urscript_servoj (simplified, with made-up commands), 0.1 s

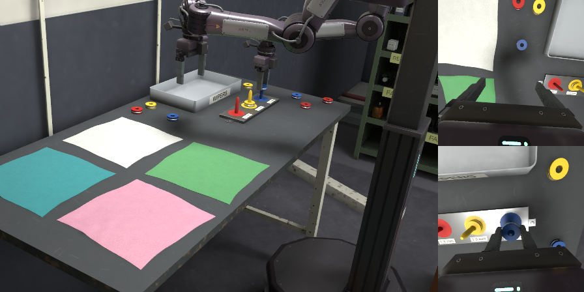R joints 3 -1 -12 79 5 -82 7, 456 -144 66, 0 0 -100, 0 -100 0, 38. L joints 22 -4 23 76 -65 -103 44, 522 266 185, 0 0 -100, 0 -100 0, 110. Torso joints 942. Base. Camera -303 1568 671, 43 -80 -43, -86 -51 8
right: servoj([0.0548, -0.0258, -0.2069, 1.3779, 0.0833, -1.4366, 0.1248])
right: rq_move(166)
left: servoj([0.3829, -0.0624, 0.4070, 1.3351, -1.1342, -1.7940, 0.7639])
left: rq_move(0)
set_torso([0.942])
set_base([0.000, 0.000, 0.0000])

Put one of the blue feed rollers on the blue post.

right: servoj([0.0587, -0.0270, -0.2058, 1.3600, 0.0827, -1.4225, 0.1247])
right: rq_move(186)
set_base([0.000, 0.000, -0.0002])
